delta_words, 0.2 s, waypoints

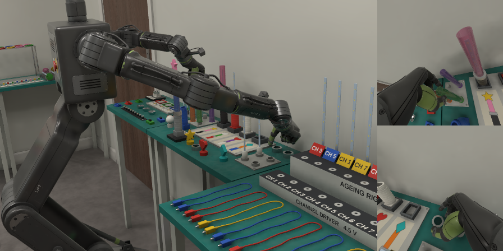R 290 560 1503, -29 83 48, 85 1 52, 28, tips 15 17 124, 15 76 125, 7 43 74, -10 40 66, -22 39 60. L 16 429 1866, 0 100 0, -58 0 -81, 9, tips 15 -30 124, 16 -64 125, 7 -44 64, -10 -41 57, -22 -41 52. Base. Camera 1352, -2 31 95, 100 6 0

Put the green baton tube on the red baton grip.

R right 0 open 1t500501500i500500500m500500500r500501499l500500500 L right 1 up 37 near 8 cw 1 close 9t501488497i501511497m500499499r500500500l500500500 B500500500
